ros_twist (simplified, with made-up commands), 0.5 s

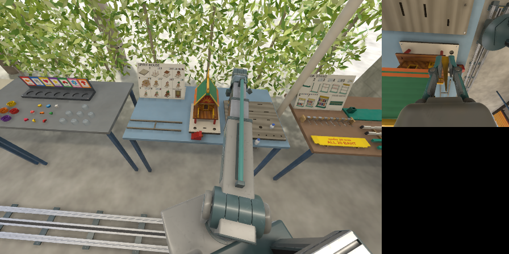R 609 -350 219, 0 0 -100, -95 32 0, 14. Base. Camera 25 144 909, 58 -21 -79, -34 -94 0

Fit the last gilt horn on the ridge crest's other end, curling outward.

twist: {linear: {x: 0.102, y: 0.103, z: 0.124}, angular: {x: -0.01, y: 0.02, z: 1.30}}
gripper: {position: 0.000}
cmd_vel: {linear: {x: 0.000, y: 0.000}, angular: {z: 0.000}}
